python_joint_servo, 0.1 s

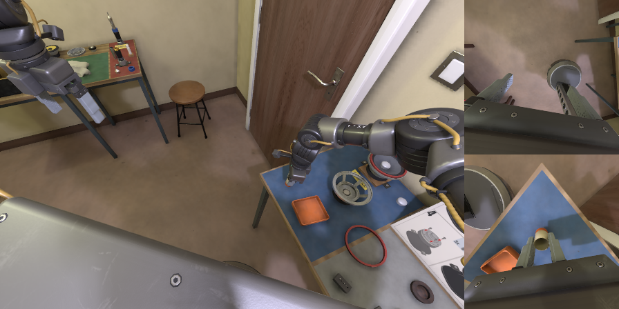R joints 81 6 -121 72 -56 1 -117, 545 -105 819, 0 1 -100, 100 10 0, 27. L joints -6 127 14 128 -70 32 141, 348 460 1208, 0 0 -100, 0 -100 0, 110. Torso joints 822. Camera 120 20 1508, 57 16 -81, 27 -96 0
right.servo_j([1.415, 0.106, -2.120, 1.254, -0.982, 0.021, -2.040])
right.gripper.move(0.027)
left.servo_j([-0.111, 2.211, 0.252, 2.233, -1.218, 0.552, 2.455])
left.gripper.move(0.110)
torso.move(0.822)

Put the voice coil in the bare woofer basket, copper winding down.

right.servo_j([1.447, 0.126, -2.097, 1.305, -1.011, 0.017, -1.993])
right.gripper.move(0.018)
left.servo_j([-0.110, 2.211, 0.252, 2.235, -1.219, 0.552, 2.456])
